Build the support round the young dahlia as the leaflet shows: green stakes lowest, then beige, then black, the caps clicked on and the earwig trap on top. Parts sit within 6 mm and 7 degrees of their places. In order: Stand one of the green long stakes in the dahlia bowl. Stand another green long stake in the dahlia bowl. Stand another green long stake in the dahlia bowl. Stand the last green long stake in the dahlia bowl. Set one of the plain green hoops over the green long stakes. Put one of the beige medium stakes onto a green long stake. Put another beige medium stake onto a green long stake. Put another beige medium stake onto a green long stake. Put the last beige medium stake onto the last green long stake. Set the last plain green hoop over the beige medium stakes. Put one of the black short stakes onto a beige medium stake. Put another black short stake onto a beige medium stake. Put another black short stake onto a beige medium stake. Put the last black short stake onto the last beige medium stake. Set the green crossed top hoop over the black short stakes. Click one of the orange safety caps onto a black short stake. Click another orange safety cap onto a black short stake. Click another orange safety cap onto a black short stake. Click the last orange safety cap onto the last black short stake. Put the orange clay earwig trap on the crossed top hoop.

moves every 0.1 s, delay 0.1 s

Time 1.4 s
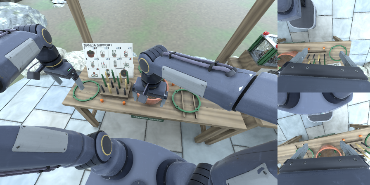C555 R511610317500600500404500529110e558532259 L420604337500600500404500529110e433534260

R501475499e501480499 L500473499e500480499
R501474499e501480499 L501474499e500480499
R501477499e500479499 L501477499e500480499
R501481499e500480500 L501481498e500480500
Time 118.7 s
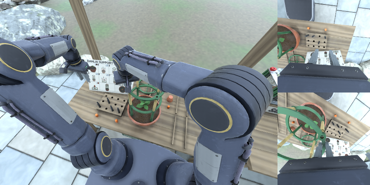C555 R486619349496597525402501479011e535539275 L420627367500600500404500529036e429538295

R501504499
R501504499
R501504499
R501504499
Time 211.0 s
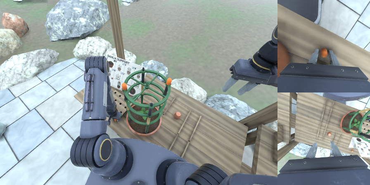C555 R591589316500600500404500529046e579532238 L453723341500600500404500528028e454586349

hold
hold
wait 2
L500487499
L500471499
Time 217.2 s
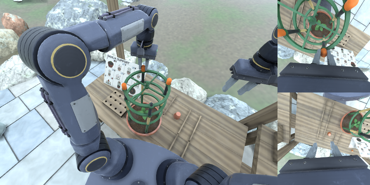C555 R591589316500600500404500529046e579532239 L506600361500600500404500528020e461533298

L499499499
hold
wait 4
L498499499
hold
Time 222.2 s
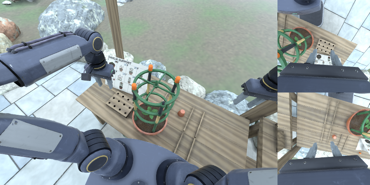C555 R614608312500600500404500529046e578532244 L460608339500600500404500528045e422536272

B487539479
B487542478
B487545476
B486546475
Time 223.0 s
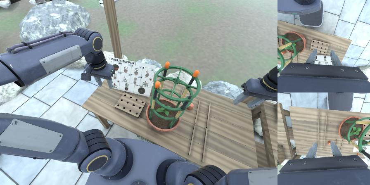C555 R614608312500600500404500529046e579532245 L460608339500600500404500528045e422536272

B483558469
B482562467
B481564466
B481564466
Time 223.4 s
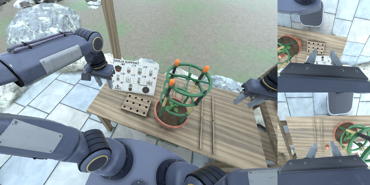C555 R614608312500600500404499529046e578532244 L460608339500600500404500528045e422536272

B481566465
B481566465
B480569463
B480568464
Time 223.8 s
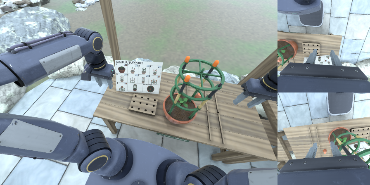C555 R614608312500600501404500529046e574532243 L460608339500600500404500528045e418536273

B479571462
B479571462
B479572462
B479573461
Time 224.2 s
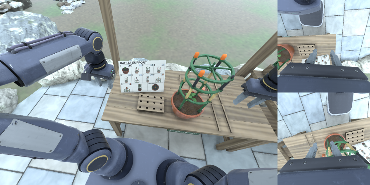C555 R614608312500600501404500529046e579532244 L460608339500600500404500528045e422536272

B480571462
B479573461
B480571462
B480571462
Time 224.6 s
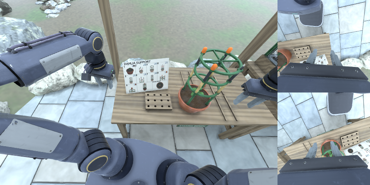C555 R614608312500600501404500529046e579532244 L460608339500600500404500528045e423536272

B480570463
B479571462
B479570463
B480570463
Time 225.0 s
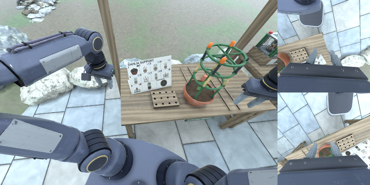C555 R614608312500600501404500529046e579532244 L460608339500600500404500528045e423536272

B481567464
B481566464
B480566464
B481563467
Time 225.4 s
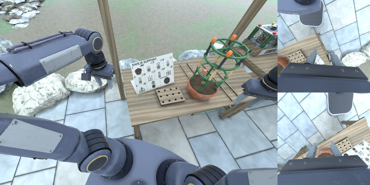C555 R614608312500600500404500529046e578532244 L460608339500600500404500528045e422536272

B482562467
B483560468
B483558469
B483556470
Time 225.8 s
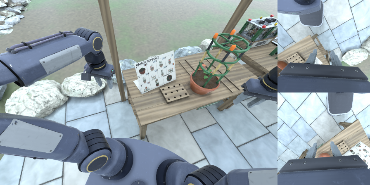C555 R614608312500600501404500529046e579532244 L460608339500600500404500528045e423536272

B484553472
B485551473
B485550473
B486547475
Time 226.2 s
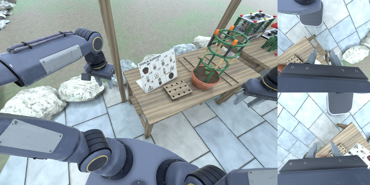C555 R614608312500600501404500529046e579532244 L460608339500600500404500528045e422536272

B487542478
B487541478
B488538479
B490534481
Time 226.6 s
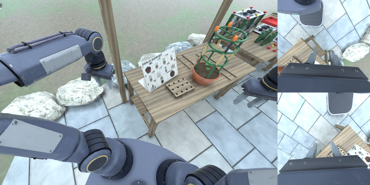C555 R614608312500600500404500529046e579532244 L460608339500600500404500528045e423536272

B491531484
B491529485
B492526486
B493522488
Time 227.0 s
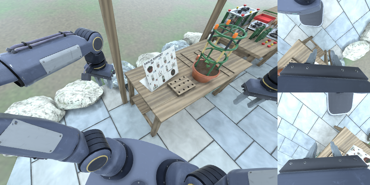C555 R614608312500600500404500529046e577532244 L460608339500600500404500528045e421536272

B494518490
B495515492
B496512494
B497509495
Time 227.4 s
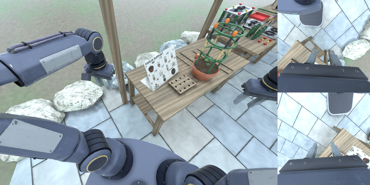C555 R614608312500600500404500529046e579532244 L460608339500600500404500528045e423536272

B499505497
hold
B502503500
B505507500
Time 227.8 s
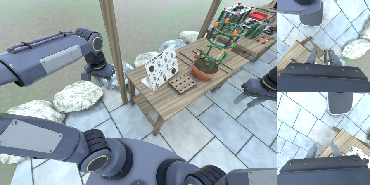C555 R614608312500600500404500529046e579532244 L460608339500600500404500528045e423536272

B510511500
B514516500
B517520500
L499500500 B521524500
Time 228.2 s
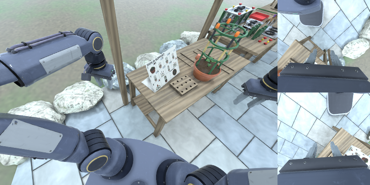C555 R614608313500600501404500529046e578532245 L460608339500600500404500528045e422536272

B524529500
B527532500
B530536500
B533540500
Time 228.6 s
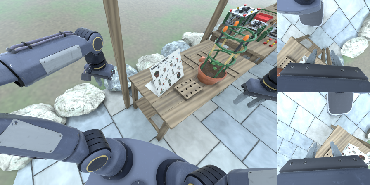C555 R614608312500600501404500529046e579532245 L460608339500600500404500528045e423536272

B536542500
B538545500
B541549500
B543551500
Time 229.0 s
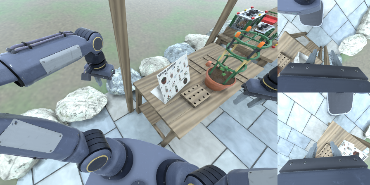C555 R614608313500600501404500529046e577532248 L460608339500600500404500528045e420536275

B544551500
B545553500
B545553500
B546555499
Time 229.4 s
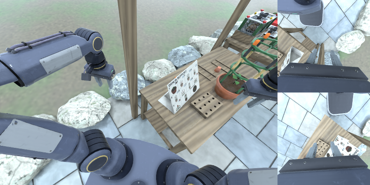C555 R614608312500600500404500529046e579532244 L460608339500600500404500528045e422536271

B546555500
B547556500
B545554500
B545553500
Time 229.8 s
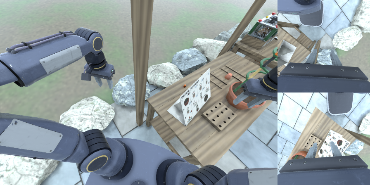C555 R614608312500600500404500529046e579532244 L460608339500600500404500528045e423536271

B545552500
B543551500
B541549500
R501499496500500500500 B541548499
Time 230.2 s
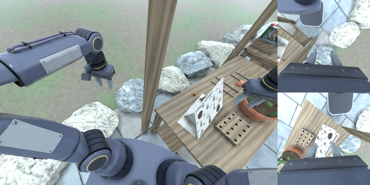C555 R614608312500600500404500529046e577532247 L460608339500600500404500528045e421536274

B537544500
B535542500
B532538500
B530535500
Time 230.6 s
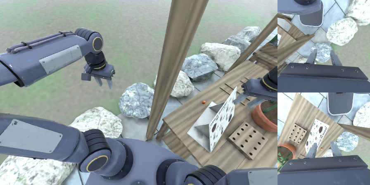C555 R614608312500600500404500529046e579532244 L460608339500600500404500528045e423536271

B526531500
B523528500
B519523500
B516518500
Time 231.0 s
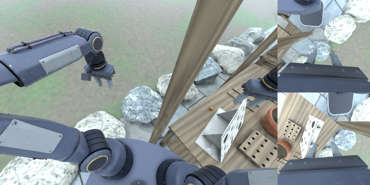C555 R614608312500600500404500529046e578532245 L460608339500600500404500528045e422536272

B512514500
B508510500
B505506500
hold
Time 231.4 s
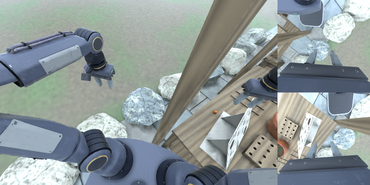C555 R614608312500600500404500529046e578532244 L460608339500600500404500528045e422536271

hold
hold
hold
R499499500
